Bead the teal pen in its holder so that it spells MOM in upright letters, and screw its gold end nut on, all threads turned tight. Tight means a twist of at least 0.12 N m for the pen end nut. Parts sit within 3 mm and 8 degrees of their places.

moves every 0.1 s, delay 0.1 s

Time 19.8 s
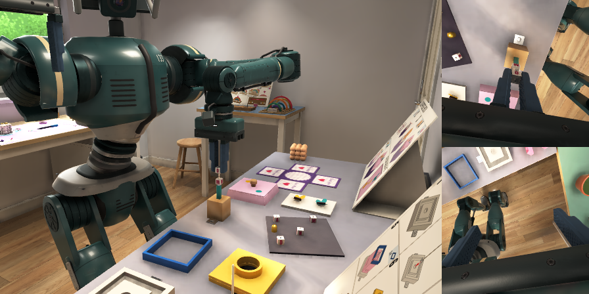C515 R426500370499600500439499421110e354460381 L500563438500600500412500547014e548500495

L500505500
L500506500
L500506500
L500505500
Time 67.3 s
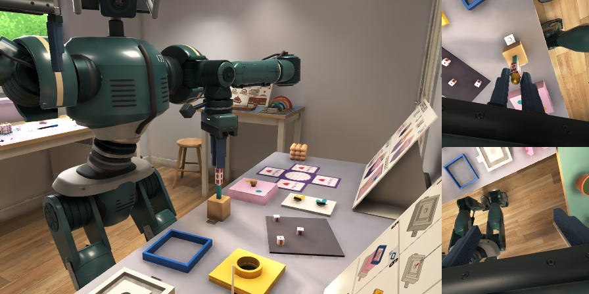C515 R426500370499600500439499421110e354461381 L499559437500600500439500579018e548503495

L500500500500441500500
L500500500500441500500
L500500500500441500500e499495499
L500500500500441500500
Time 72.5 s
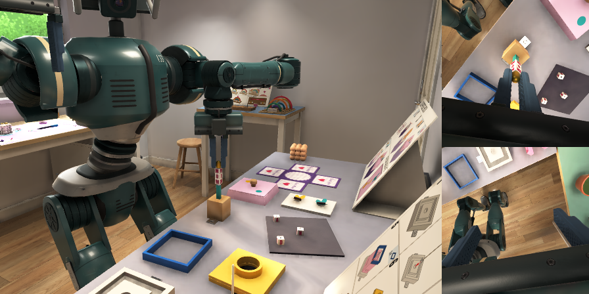C515 R426500370499600500439499421110e354461381 L499560437500600500600500501012e548505495

L500500500500513500500
L500500500500513500500
L500500500500512500500
L500500500500512500500
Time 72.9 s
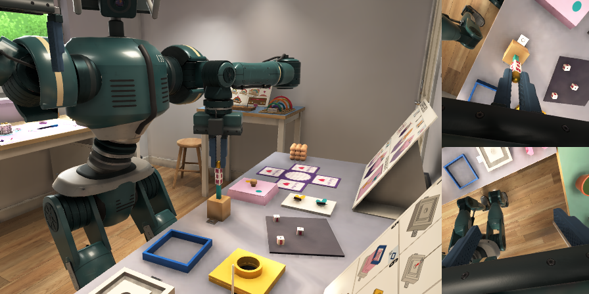C515 R426500370499600500439499421110e354461381 L499560437500600500599500483012e548505495

L500500500500512500500
L500500500500513500500
L500500500500513500500
L500500500500512500500
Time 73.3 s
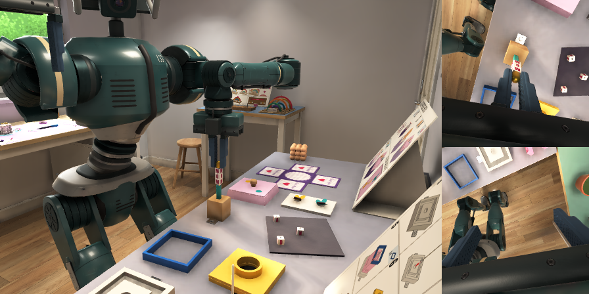C515 R426500370499600500439499421110e354461381 L499560438500600500594500465012e548505495

L500500500500512500500
L500500500499513500500
L500500500499512500500
L500500500500507500500
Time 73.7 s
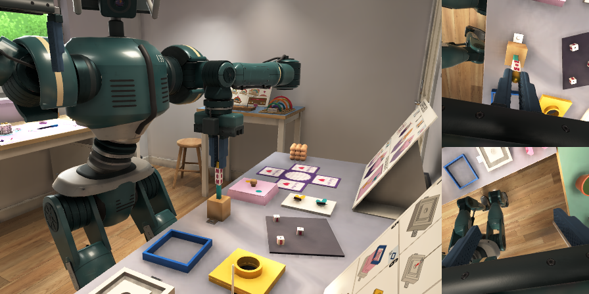C515 R426500370499600500439499421110e354461381 L499560438500600500585500448012e548505495

hold
hold
L500500500500500500510
L500500500500500500506
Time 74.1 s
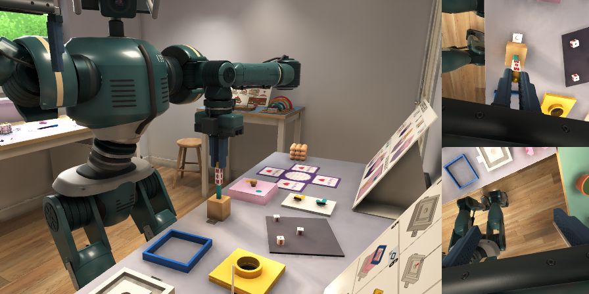C515 R426500370499600500439499421110e354461381 L499560438500600500583500444017e548506495

hold
hold
L500500500500496500500e500496500
L500500500500477500500
L500500500500457500500
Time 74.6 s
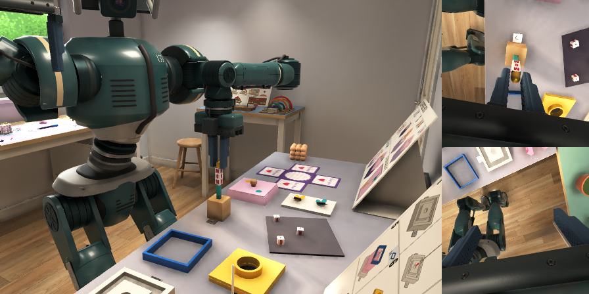C515 R426500370499600500439499421110e354460381 L499560438500600500584500446018e548505495

L499500500500447500500
L500500500499445500500
L500500500499445500500
L500500500500445501500e501497502
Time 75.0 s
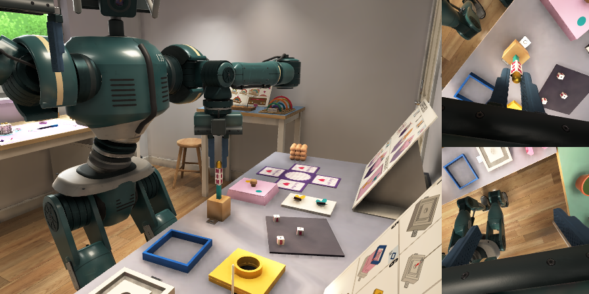C515 R426500370499600500439499421110e354460381 L499560438500600500599500516018e548505495

L500500500500445501500
L500500500500444500500
L500500500500444500500
L500500500500445501500
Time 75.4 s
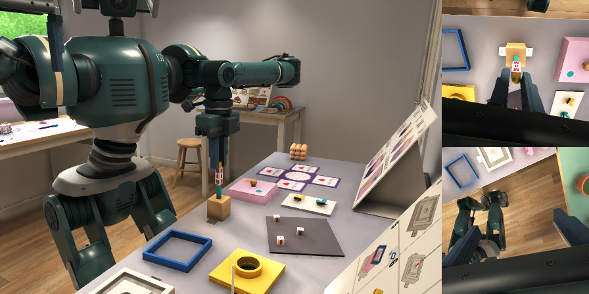C515 R426500370499600500439499421110e354460381 L499560438500600500545500589018e548504495

L500500500499445501500
L500500500499445500500e500495501
L500500500500445500500
L500500500500445501500
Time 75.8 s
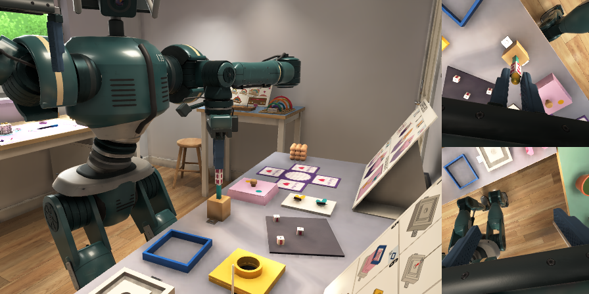C515 R426500370499600500439499421110e354461381 L499560438500600499475501597018e548503495

L500500500500445501500
L500500500500445500500
L500500500500445500500
L500500500499445500500
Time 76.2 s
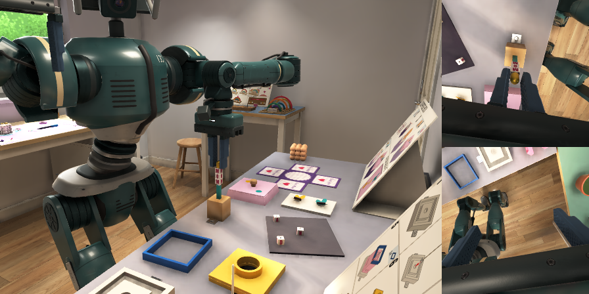C515 R426500370499600500439499421110e354461381 L499560438500600500412500547018e548503495

L500500500499445500500e499496499
L500500500500445501500
L500500500500445501500
L500500500500448500500
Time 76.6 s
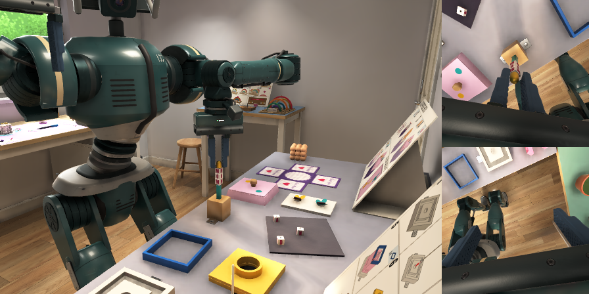C515 R426500370499600500439499421110e354460381 L499560438500600500406500467018e548502495

L500500500500468500500
L500500500500489500500
L500500500500498500500
hold
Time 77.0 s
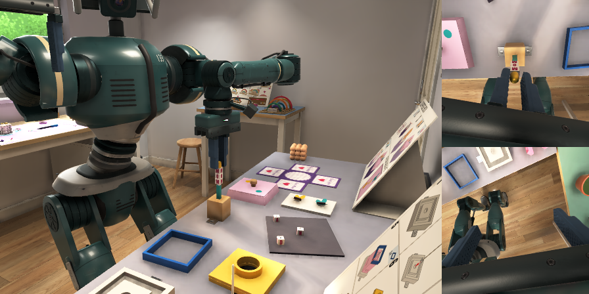C515 R426500370499600500439499421110e354460381 L499560438500600500433500426018e548502495

L500500500500500500482
hold
L500500500500504500500
L500500500500523500500
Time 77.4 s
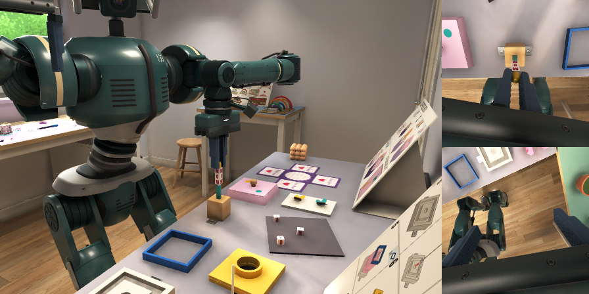C515 R426500370499600500439499421110e354460381 L499560438500600500433500425012e548502495

L500500500500543500500
L500500500500553500500e500498501
L500500500500555499500
L500500500500555499500
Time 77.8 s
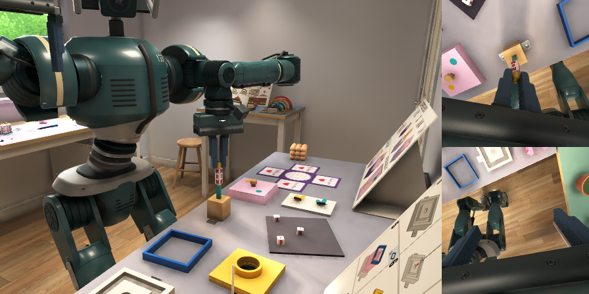C515 R426500370499600500439499421110e354460381 L499560438500600500405500470012e548502495

L500500500500555500500
L500500500500554500500
L500500499500554500500
L500500499500555500500
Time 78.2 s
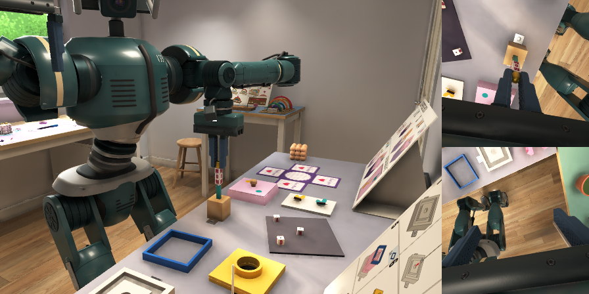C515 R426500370499600500439499421110e354461381 L499560438500600500413500550012e548503495

L500500500500555499500e500498500
L500500500500555499500
L500500500500555500500
L499500500500554500500
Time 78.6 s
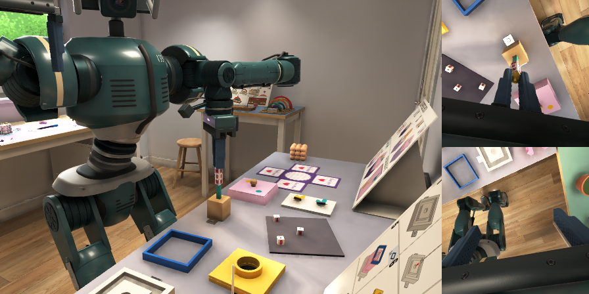C515 R426500370499600500439499421110e354461381 L499560437500600500488500599012e548504495

L499500500500554500500
L499500500500555499500e499499498
L500500500500556499500
L500500500500556500500
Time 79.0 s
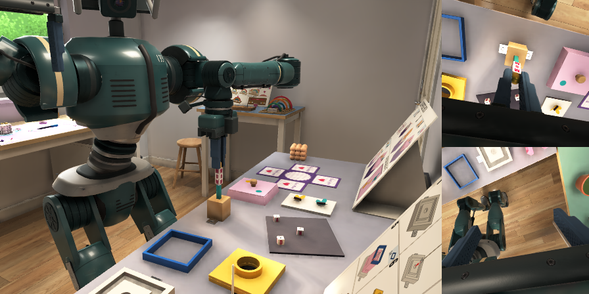C515 R426500370499600500439499421110e354460381 L499560438500600500555500583013e548504495

L500500500501551500500
L500500500500532500500
L500500499500512500500
hold
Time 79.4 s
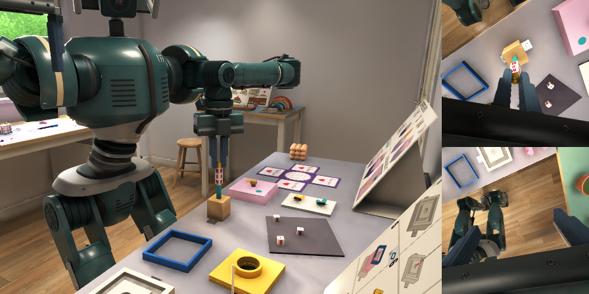C515 R426500370499600500439499421110e354460381 L499560438500600500596500530013e548505495

hold
L500500500499500500514
L499499500499500500528
L500491500
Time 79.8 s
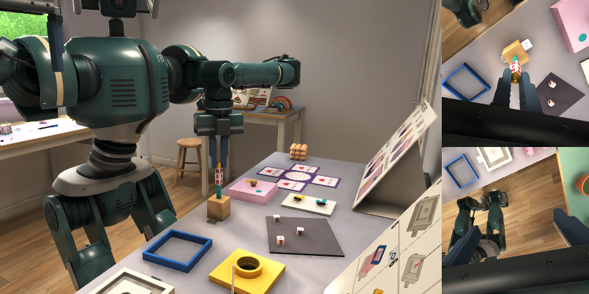C515 R426500370499600500439499421110e354460381 L499560438500600500596500528018e548505495

L500481500
L499468502
L497458506e498474503
L495456514
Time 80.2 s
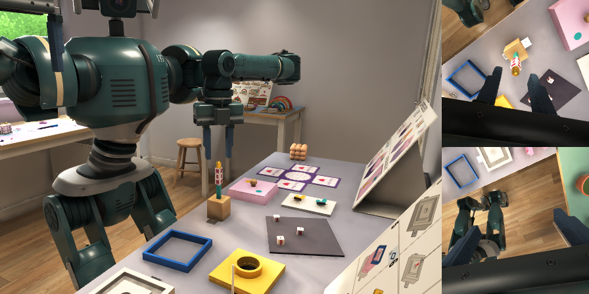C515 R426500370499600500439499421110e354460381 L499549438500600499596500528040e547497496

L492461520
L492474520
L494486515
L497494508
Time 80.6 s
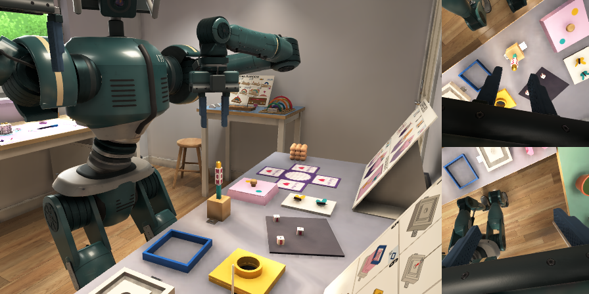C515 R426500370499600500439499421110e354460381 L496535445500600499596500528040e547491499

L499498503
hold
hold
hold
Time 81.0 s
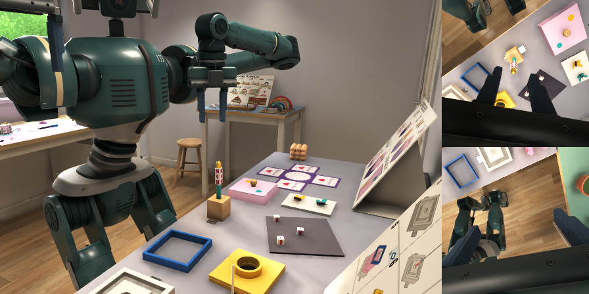C515 R426500370499600500439499421110e354460381 L496533447500600499596500528040e547490501

hold
hold
hold
hold
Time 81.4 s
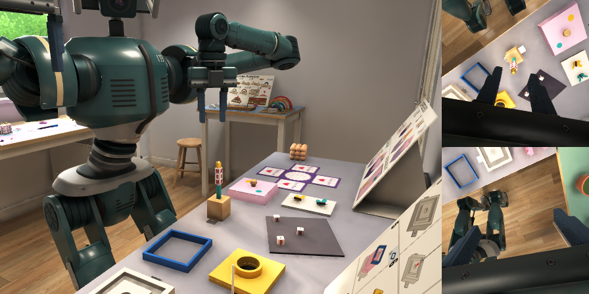C515 R426500370499600500439499421110e354460381 L496533447500600499596500528040e547490501

hold
hold
hold
hold
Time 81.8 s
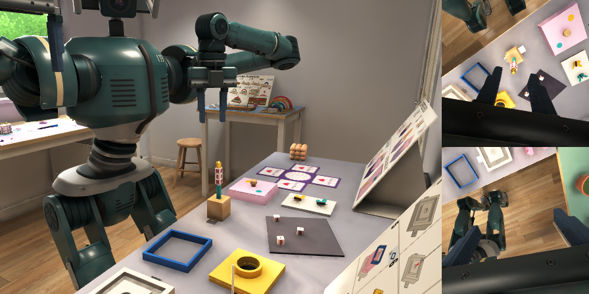C515 R426500370499600500439499421110e354460381 L496533447500600499596500528040e547490501

done
